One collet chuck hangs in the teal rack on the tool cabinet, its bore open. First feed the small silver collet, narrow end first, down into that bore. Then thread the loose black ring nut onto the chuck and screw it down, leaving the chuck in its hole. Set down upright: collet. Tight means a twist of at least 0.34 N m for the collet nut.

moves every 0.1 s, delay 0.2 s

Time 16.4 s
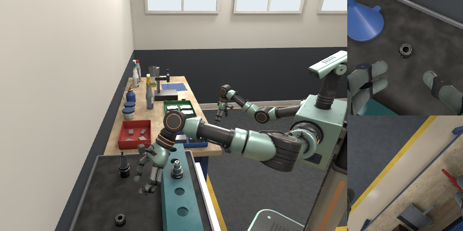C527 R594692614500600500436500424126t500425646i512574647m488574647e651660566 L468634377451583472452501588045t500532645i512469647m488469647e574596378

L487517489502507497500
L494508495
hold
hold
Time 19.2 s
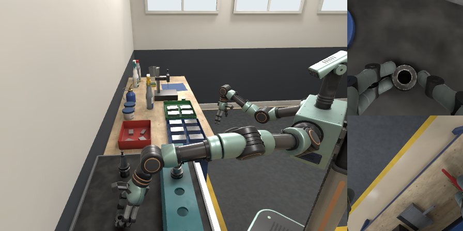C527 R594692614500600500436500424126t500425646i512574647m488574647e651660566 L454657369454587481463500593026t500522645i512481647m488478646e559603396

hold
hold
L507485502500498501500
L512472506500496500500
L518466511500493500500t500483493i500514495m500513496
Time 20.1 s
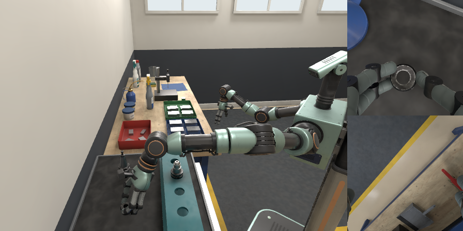C527 R594692614500600500436500424126t500425646i512574647m488574647e651661566 L463642375457587475450500587024t500521645i512481646m488478646e568593386

L534466520500489500500
L535468521500490500500
L535470520500492500500
L535471520500494499500
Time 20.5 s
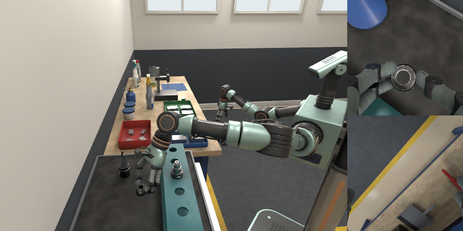C527 R594692614500600500436500424126t500425646i512574647m488574647e651660566 L475630382460586469438500578024t500521645i512481646m488478646e576589380

L534473520500495499500
L532476520500496499500
L527481516
L520486511500499499500
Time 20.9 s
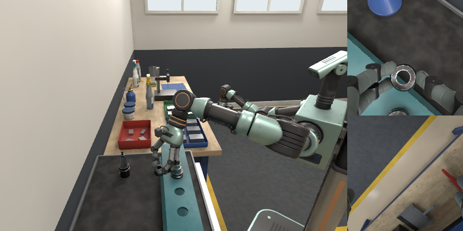C527 R594692614500600500436500424126t500425646i512574647m488574647e651660566 L489618390463586465431500572024t500521645i512481646m488478646e582584377

hold
L503498501
L501500500501500500500
L502499500
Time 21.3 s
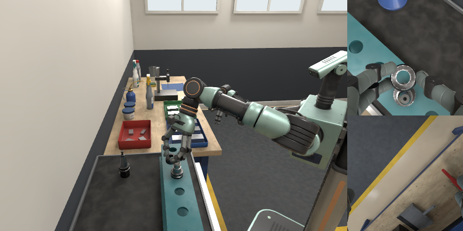C527 R594692614500600500436500424126t500425646i512574647m488574647e651660566 L496614394465586464430500571024t500521645i512481646m488478646e584582377

hold
L506500504499500499500
L512504514497500497500
L515508518496500496500
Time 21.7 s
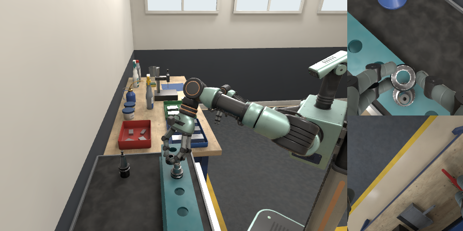C527 R594692614500600500436500424126t500425646i512574647m488574647e651660566 L496614394465587465430500571024t500521645i512481646m488478646e584582377

L512510515497500497500
L508511508499500498500t500483494i500514496m500513496
L504509502t500487496i500511497m500510497
L502508500
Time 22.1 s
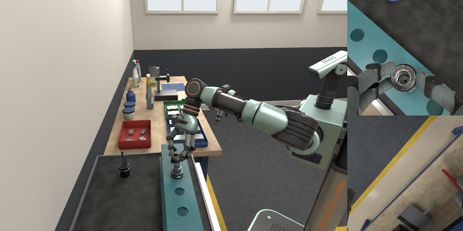C527 R594692614500600500436500424126t500425646i512574647m488574647e651660566 L501618401469586461430507571024t500521645i512481646m488478646e584581378

L502507500
L503507501
L502507500
L502506500
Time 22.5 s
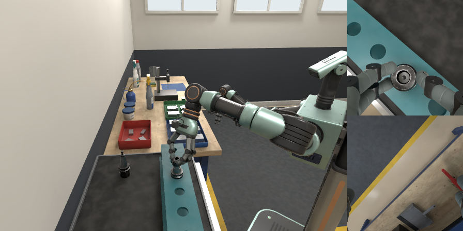C527 R594692614500600500436500424126t500425646i512574647m488574647e651660566 L501623401469587461430507571025t500521645i512481647m488478646e582584377

hold
Lt500486495m500511497
Lt500483493i500513495m500512496
Lt500482493i500514495m500514496
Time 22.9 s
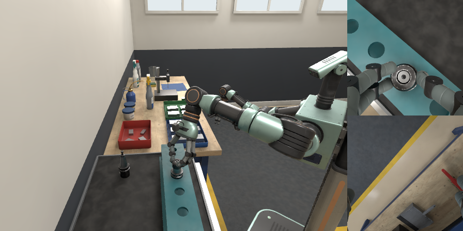C527 R594692614500600500436500424126t500425646i512574647m488574647e651660566 L501624401469587461430507571027t500523646i512480647m488477646e582586376

Lt500490497i500508498m500508498
Lt500499500i500501500m500501500
Lt500502500i500498500m500499500
Lt500503500i500497500m500497500
Lt500503500i500496500m500496500
Lt500505500i500492500m500494500
Li500492499m500496500
Li500495499m500499500
Li500499500
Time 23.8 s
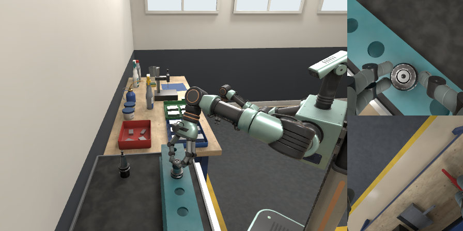C527 R594692614500600500436500424126t500425646i512574647m488574647e651660566 L501625401469587461430507571036t500527646i512474647m488473646e582586376

hold
L501499499502500498500i500501500
L501499498508500494500
L501499498512500491500
